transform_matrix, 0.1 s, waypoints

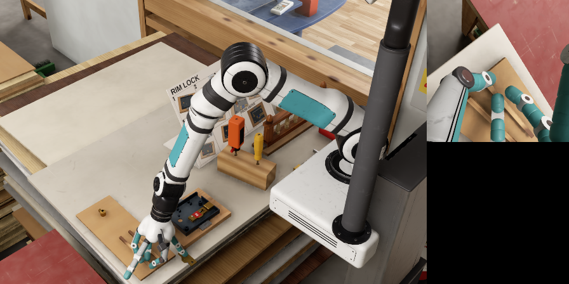R 396 448 43, -1 40 -92, 100 1 0, 19, tips 0 -18 147, 113 -37 129, 10 15 146, -11 14 147, -111 -38 131. Base. Camera -429 1007 1303, 54 -54 -64, -71 -71 0
matrix: -0.005 1.000 -0.006 0.396 0.918 0.007 0.396 0.448 0.396 -0.004 -0.918 0.043; gripper: 0.019; thumb: 0.000 -0.018 0.147; index: 0.113 -0.037 0.129; middle: 0.010 0.015 0.146; ring: -0.011 0.014 0.147; little: -0.111 -0.038 0.131
base: 0.000 0.000 0.000

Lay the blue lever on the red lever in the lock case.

matrix: -0.007 1.000 -0.002 0.388 0.909 0.007 0.418 0.451 0.418 0.001 -0.909 0.043; gripper: 0.020; index: 0.112 -0.037 0.129; middle: 0.011 0.015 0.147; ring: -0.011 0.015 0.148; little: -0.112 -0.037 0.129
base: 0.000 -0.001 0.000
